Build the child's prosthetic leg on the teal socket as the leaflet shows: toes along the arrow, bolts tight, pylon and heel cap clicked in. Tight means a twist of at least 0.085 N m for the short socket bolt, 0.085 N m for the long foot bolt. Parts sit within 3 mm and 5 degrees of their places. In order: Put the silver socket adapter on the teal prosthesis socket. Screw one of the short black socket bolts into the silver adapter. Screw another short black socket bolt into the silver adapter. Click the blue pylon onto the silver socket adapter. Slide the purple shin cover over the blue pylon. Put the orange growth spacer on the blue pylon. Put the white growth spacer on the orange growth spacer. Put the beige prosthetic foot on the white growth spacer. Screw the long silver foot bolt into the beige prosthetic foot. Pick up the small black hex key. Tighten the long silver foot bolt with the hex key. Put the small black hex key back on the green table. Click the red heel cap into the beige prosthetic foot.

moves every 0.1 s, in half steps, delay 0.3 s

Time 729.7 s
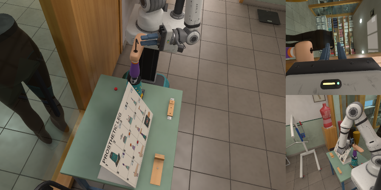C556 R505663427403500478500400500020e547574467

R486500495
R491500498
hold
hold
R500498500500500500480
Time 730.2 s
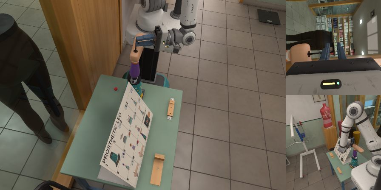C556 R500663426403500478500400499020e544574466

hold
R500500500
hold
hold
hold
hold
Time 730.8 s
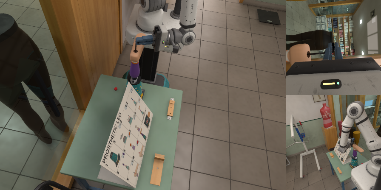C556 R500663426403500478500400499005e544574466

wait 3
R500492500
R500484498
R492472492502500500500
R481466482503500497500
R462466462504500491500
R445476443506500484500
